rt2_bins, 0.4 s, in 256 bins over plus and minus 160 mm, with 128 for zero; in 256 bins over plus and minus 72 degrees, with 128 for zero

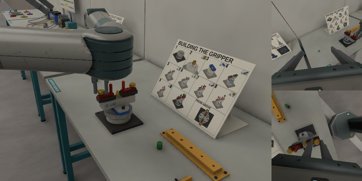R 533 -152 954, 0 0 -100, -88 47 0, 29. L 481 332 1194, 71 -24 -66, -36 -93 -4, 128. Base. Camera 229 -941 1353, 45 78 -43, 87 -50 0

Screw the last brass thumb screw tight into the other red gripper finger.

0 128 128 128 128 128 108 254 128 128 128 128 128 128 0 128 128 128
